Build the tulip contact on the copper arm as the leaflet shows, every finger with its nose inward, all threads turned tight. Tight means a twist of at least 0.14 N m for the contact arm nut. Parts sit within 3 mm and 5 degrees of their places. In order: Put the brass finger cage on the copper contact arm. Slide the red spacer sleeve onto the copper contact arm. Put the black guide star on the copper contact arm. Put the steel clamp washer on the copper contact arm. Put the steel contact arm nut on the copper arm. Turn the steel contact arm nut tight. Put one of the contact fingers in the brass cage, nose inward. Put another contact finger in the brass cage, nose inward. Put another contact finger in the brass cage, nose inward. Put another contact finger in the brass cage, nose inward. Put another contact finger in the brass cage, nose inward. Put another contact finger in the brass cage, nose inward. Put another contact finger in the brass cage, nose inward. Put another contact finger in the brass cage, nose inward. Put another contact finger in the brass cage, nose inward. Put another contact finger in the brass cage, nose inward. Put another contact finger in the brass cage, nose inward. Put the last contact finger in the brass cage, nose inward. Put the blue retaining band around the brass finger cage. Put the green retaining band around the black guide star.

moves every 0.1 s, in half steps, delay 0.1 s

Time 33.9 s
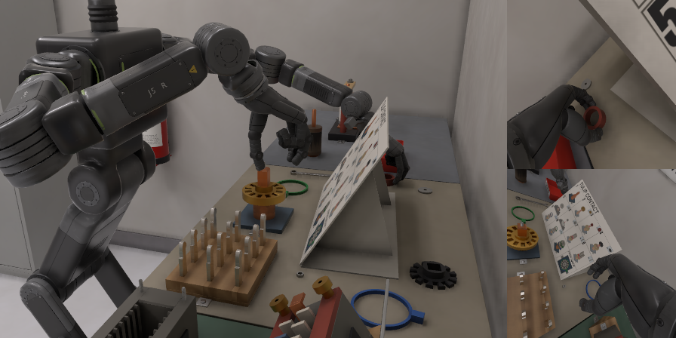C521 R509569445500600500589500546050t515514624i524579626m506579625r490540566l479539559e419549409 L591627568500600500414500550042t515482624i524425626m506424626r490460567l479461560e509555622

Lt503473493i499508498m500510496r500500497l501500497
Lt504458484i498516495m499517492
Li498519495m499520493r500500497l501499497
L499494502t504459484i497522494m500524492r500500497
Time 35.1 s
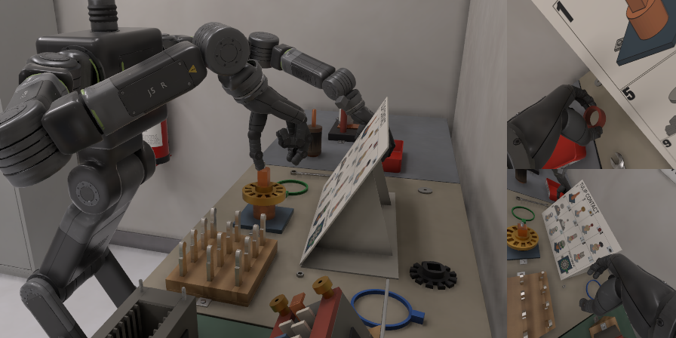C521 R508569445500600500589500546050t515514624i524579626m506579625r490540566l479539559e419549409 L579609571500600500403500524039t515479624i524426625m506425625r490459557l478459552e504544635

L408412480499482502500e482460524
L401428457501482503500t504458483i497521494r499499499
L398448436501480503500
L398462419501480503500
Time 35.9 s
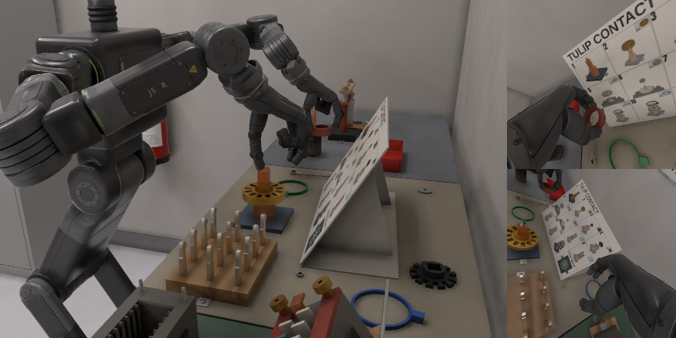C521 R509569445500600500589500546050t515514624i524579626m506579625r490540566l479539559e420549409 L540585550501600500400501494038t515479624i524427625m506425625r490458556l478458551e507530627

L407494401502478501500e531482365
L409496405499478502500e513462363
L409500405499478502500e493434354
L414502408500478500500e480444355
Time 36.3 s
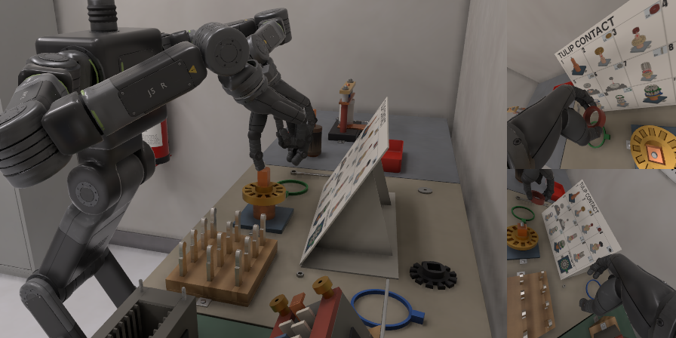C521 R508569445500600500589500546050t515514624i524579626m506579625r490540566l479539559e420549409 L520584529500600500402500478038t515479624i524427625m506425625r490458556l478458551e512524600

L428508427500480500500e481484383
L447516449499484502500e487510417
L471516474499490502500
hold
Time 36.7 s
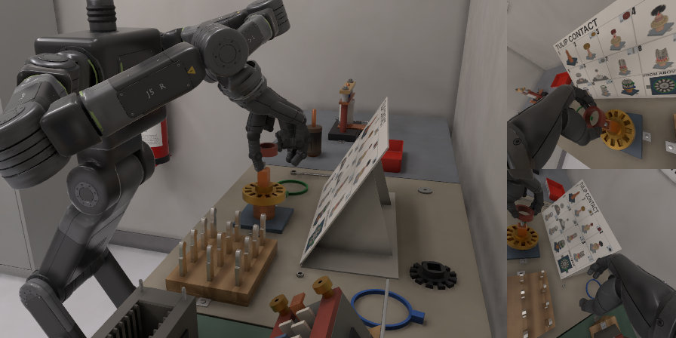C521 R508569445500600500589500546050t515514624i524579626m506579625r490540566l479539559e420549409 L505586513500600501407501464038t515479624i524427625m506425625r490458556l478458551e508518575

Lt504465488i498517496m500519494r500498499
Lt503470491i498515497m500517495
L497498501r500499500
L497504501
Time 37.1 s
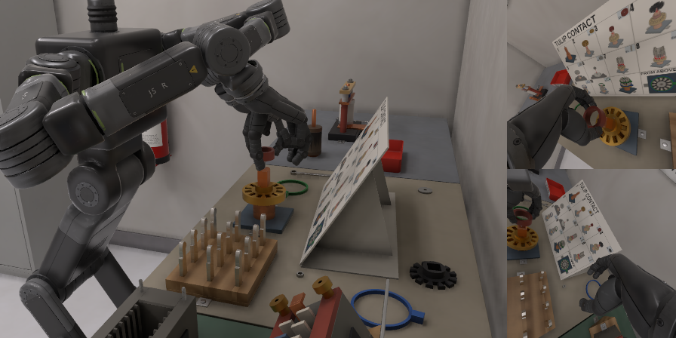C521 R509569445500600500589500546050t515514624i524579626m506579625r490540566l479539559e420549409 L504587512500600500407500463039t515479624i524427625m506425625r490457555l478458551e508519573

L498512503497500501500
L498520506
L500526507
L499524504
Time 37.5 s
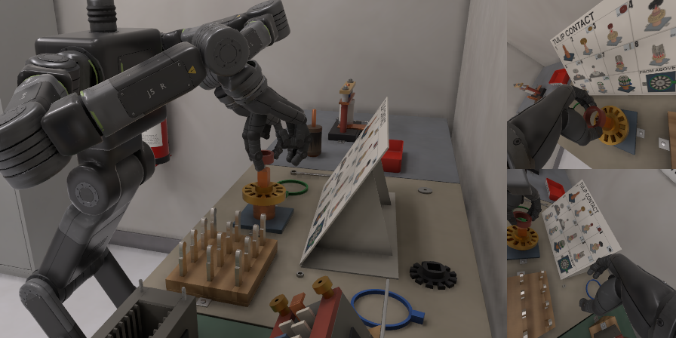C521 R508569445500600500589500546050t515514624i524579626m506579625r490540566l479539559e420549409 L504590512500600499407499463039t515480624i524427626m506425625r490457556l478458551e508521573

L499518502
L499516502
L499518502
L498524503
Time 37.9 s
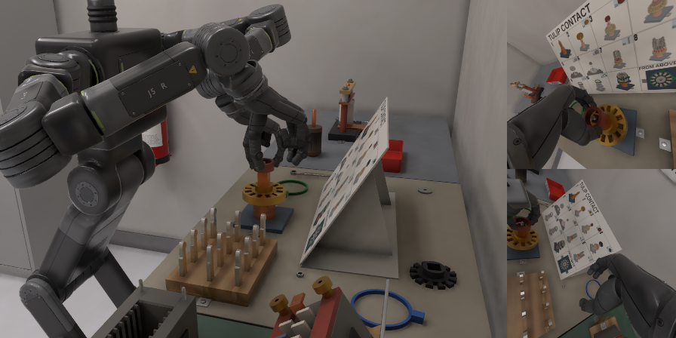C521 R508569445500600500589500546050t515514624i524579626m506579625r490540566l479539559e420549409 L504594512500600499407499463039t515480624i524427626m506425625r490457556l478458551e509524573

L498534503
L499536502
L499528502
L498514503
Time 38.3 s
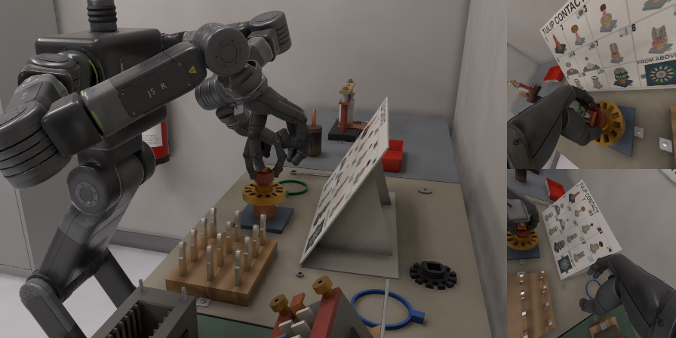C521 R508569445500600500589500546050t515514624i524579626m506579625r490540566l479539559e420549409 L504601512499600499407499463039t515480624i524427626m506425625r490457556l478458551e510528571

L498504503
hold
hold
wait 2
L499500504e498494496
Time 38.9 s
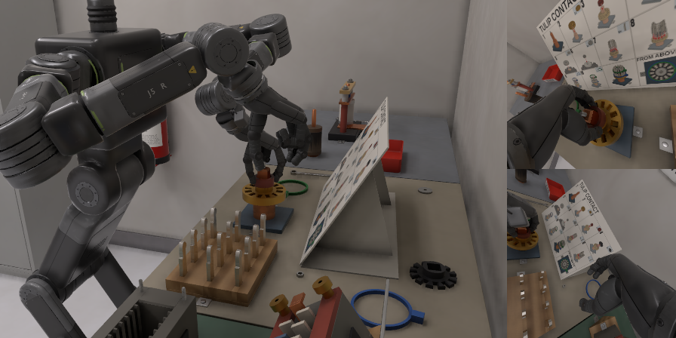C521 R508569445500600500589500546050t515514624i524579626m506579625r490540566l479539559e420549409 L504603512500600499407499463039t515480624i524427626m506425625r490457556l478458551e510529571

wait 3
L499500502t503468490
Lt501484497i499507499m500508498
Lt500501500i500499500m500500501
Lm500499500
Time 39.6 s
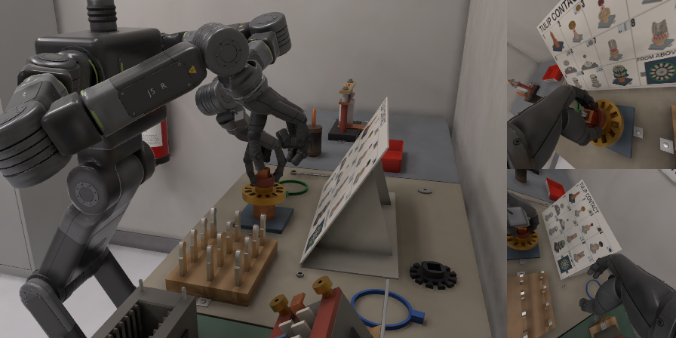C521 R508569445500600500589500546050t515514624i524579626m506579625r490540566l479539559e420549409 L504603512500600499407499463039t515480624i524427626m506425625r490457556l478458551e509528571

Lt500501500i500498500m500498500
Lt500501500i500498500m500498500
Lt500503500i500497500m500497500
Lt500505500i500496500m500495500r500500503l500501501
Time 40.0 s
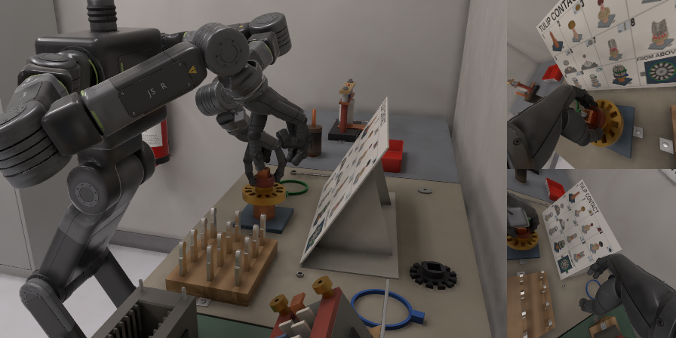C521 R508569445500600500589500546050t515514624i524579626m506579625r490540566l479539559e420549409 L504604512500600499407499463045t515483624i524424626m507422626r490457556l478458551e509528571

Lt500503500m500497500r500502506l501502505
Lm500501500r500504505l500501504
Lr500502505l501502504
Lr500499503l501502503
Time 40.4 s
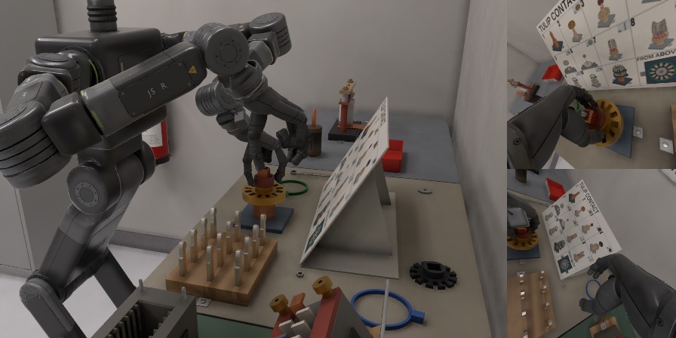C521 R508569445500600500589500546050t515514624i524579626m506579625r490540566l479539559e420549409 L504604512500600499407499463051t515486624i524420626m507420626r490460562l478460555e510529571

Lr500499503l501501503
L498486503t500502500i499497500m500497500r500500502
L498468503
L499440502t500502500i500498500r500501501l500499501
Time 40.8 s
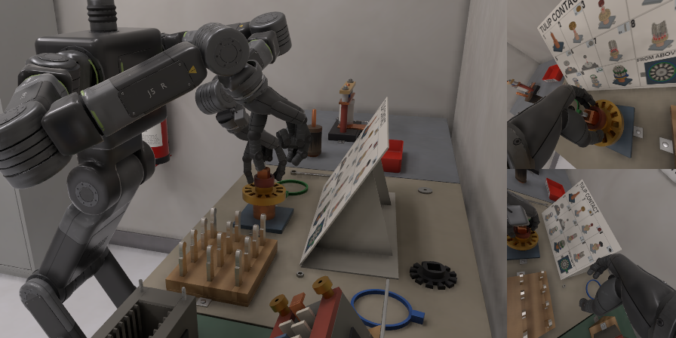C521 R508569445500600500589500546050t515514624i524579626m506579625r490540566l479539559e420549409 L504602512500600499407499463053t515487624i524419626m507419626r490459565l479462558e509528571

L499412502
L501388506500504500500e484426521
L502374508500508500500e473400527
L504368512500510500500e464396536
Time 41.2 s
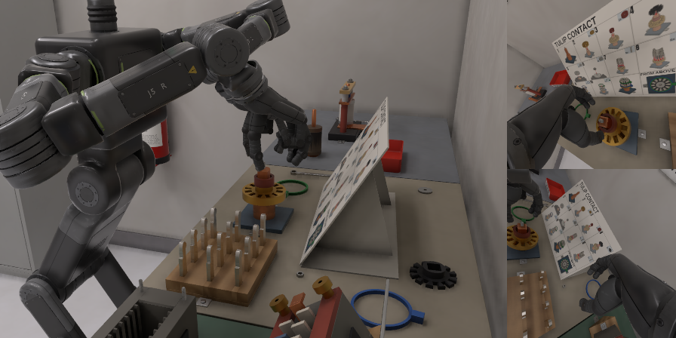C521 R508569445500600500589500546050t515514624i524579626m506579625r490540566l479539559e420549409 L504582512500600499406499465056t515488624i524418626m507418626r490460566l479461559e508518574

L510368518500510500500e460404546
L520376535500512500500e463418564
L533384552500514500500e462430583
L543404576500526500500e475462611
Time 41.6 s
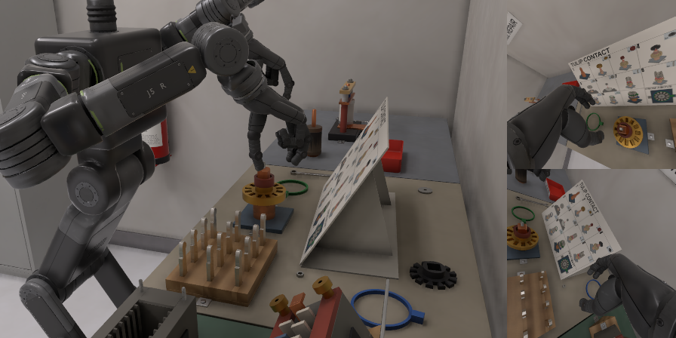C521 R508569445500600500589500546050t515514624i524579626m506579625r490540566l479539559e420549409 L508556517500600499404500473056t515488624i524418626m507418626r490460566l479461559e500497585

L550422595500540500500e487496640
L550442609500558500500e491530659
L546456616500572500500e488564669
L544464622501578498500e477588667
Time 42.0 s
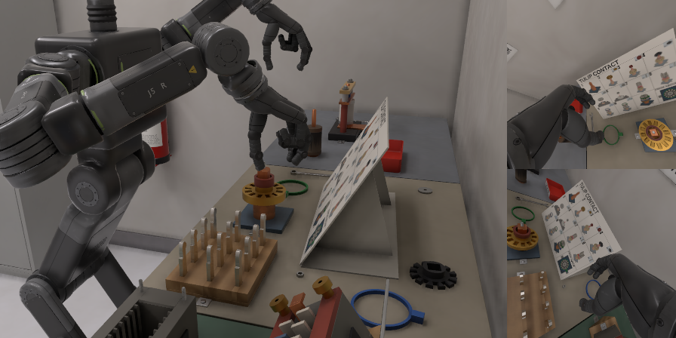C521 R508569445500600500589500546050t515514624i524579626m506579625r490540566l479539559e420549409 L518540537499600499400499506056t515488624i524418626m507418626r490460566l479461559e497495614

L542474626501576498500e463594648
L538480628501572498500e450584625
L537486627501564498500
L533500625501558498500
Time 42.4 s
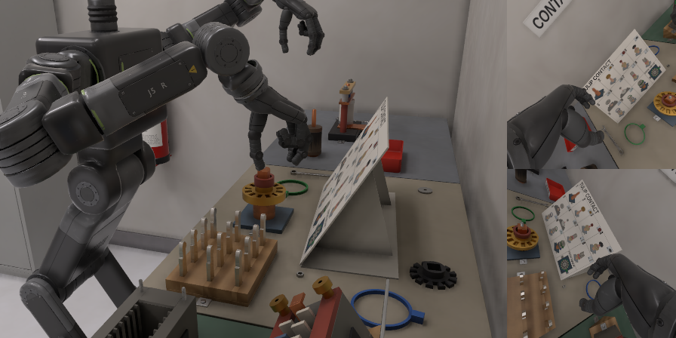C521 R508569445500600500589500546050t515514624i524579626m506579625r490540566l479539559e420549409 L528535563499600499418500557056t515488624i524418626m507418626r490460566l479461559e490513646

L533518622501554498500
L529550605500544500500
L522584584502534501500
L516610560503526499500
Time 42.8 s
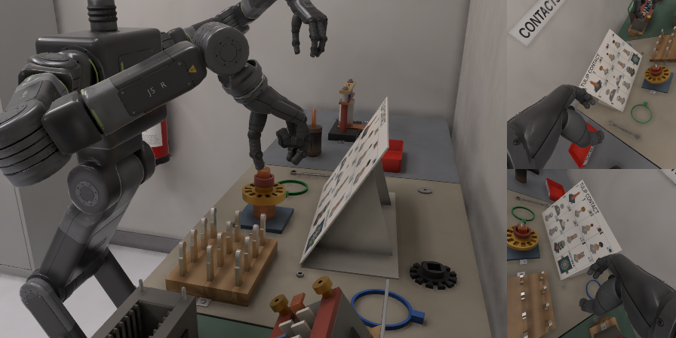C521 R508569446500600500589500546050t515514624i524579626m506579625r490540566l479539559e420549409 L535543587499600499442500582056t515488624i524418626m507418626r490460566l479461559e480528660

L508620539501518498500
L505626525501510498500
L503630517501506498500
L501624510500506500500
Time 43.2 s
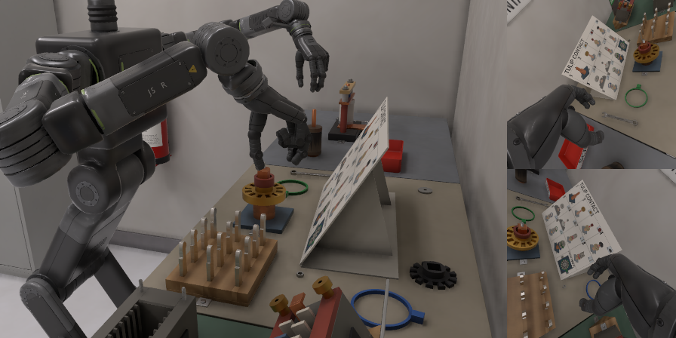C521 R508569446500600500589500546050t515514624i524579626m506579625r490540566l479539559e420549409 L538569595500600500452500588056t515488624i524418626m507418626r490460566l479461559e472537666

L500614507
L499582502
L497548501
L498524499
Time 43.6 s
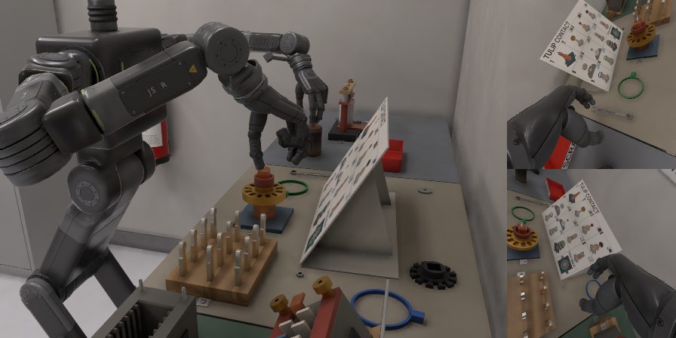C521 R508569446500600500589500546050t515514624i524579626m506579625r490540566l479539559e420549409 L538590596499600500454500589056t515488624i524418626m507418626r490460566l479461559e470541668

L498516499
L498512499
hold
hold
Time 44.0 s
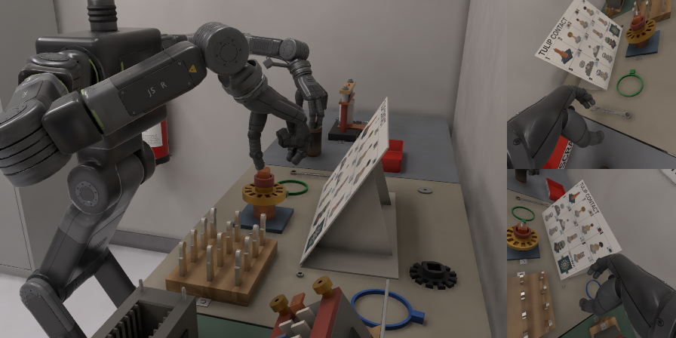C521 R508569446500600500589500546050t515514624i524579626m506579625r490540566l479539559e420549409 L538594596499600500454500589056t515488624i524418626m507418626r490460566l479461559e470542668

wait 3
L497496498
L498496496
hold
hold
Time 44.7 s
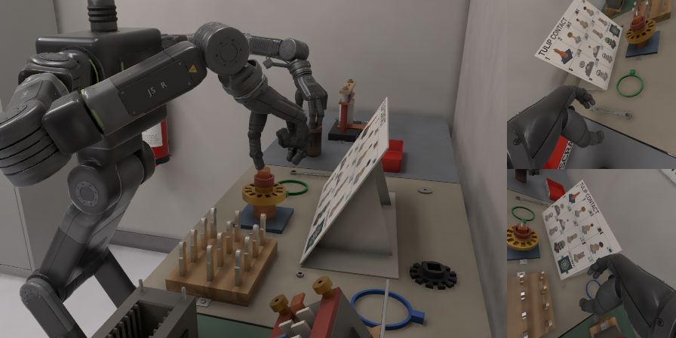C521 R508569446500600500589500546050t515514624i524579626m506579625r490540566l479539559e420549409 L538594596499600500454500589056t515488624i524418626m507418626r490460566l479461559e470542668

hold
B505500500
B517499500
B531497499
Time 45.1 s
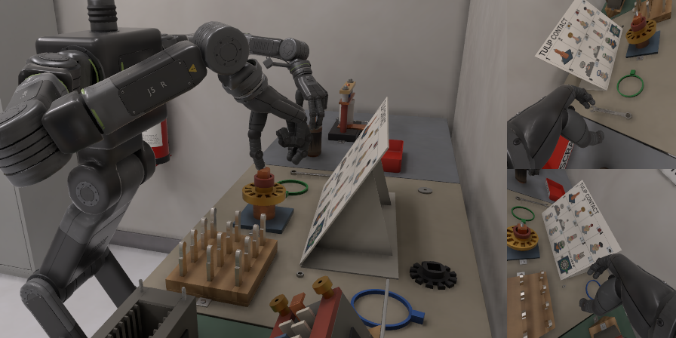C521 R509568445501600500589500546050t515514624i524579626m506579625r490540566l479539559e420549409 L538593596500600500454500589056t515488624i524418626m507418626r490460566l479461559e470542668

B540496498
B540496498
B532497499
B517498500
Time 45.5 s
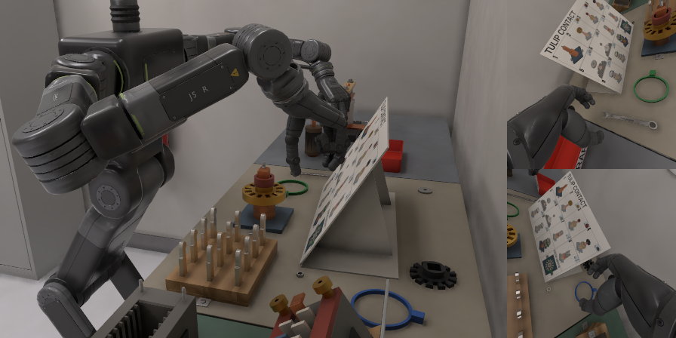C521 R526569438500600500589500546050t515514624i524579626m506579625r490540566l479539559e434549404 L556594588499600500454499589056t515488624i524418626m507418626r490460566l479461559e485542661

hold
hold
hold
hold
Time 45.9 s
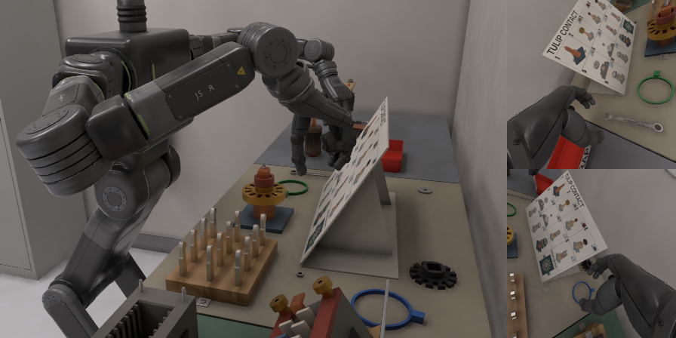C521 R525568438501600500589499546050t515514624i524579626m506579625r490540566l479539559e436548401 L555593588500600500454500589056t515488624i524418626m507418626r490460566l479461559e488542661

hold
hold
hold
hold
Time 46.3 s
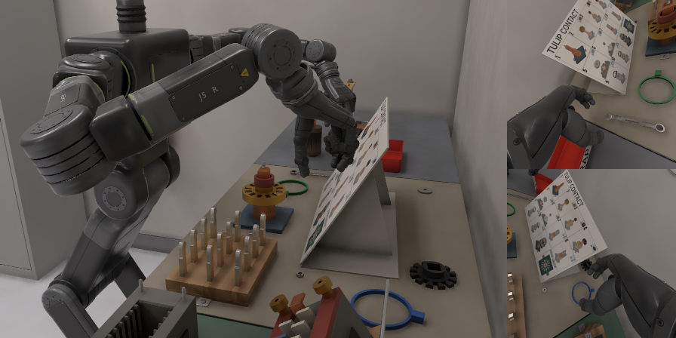C521 R527569437500600500589500546050t515514624i524579626m506579625r490540566l479539559e437549402 L557594587499600500454500589056t515488624i524418626m507418626r490460566l479461559e489542660

hold
hold
Rt500496501i499505501m500493497
Rt500487501i496515501m499478486
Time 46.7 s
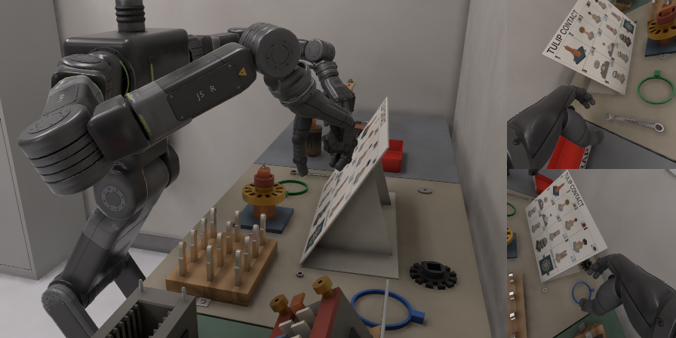C521 R526568437500600500589500546050t515514624i524580626m506579625r490540566l479539559e437549402 L556594588500600500454500589056t515488624i524418626m507418626r490460566l479461559e489542660

Rt500480500i494521499m499468467
Rt500479498i494519497m500476460
Ri495511497m501488470
Rm501497487
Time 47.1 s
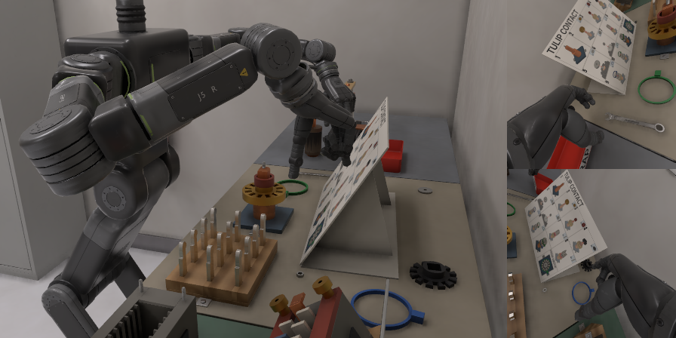C521 R526569437500600500589500546068t515492624i517603625m505545586r490540566l479539559e437549402 L556594588499600500454500589056t515488624i524418626m507418626r490460566l479461559e489542660

Rm501498493
Rm500500495
R504506498t500508501i500496501
R519526493505504503500t500514502i500491502
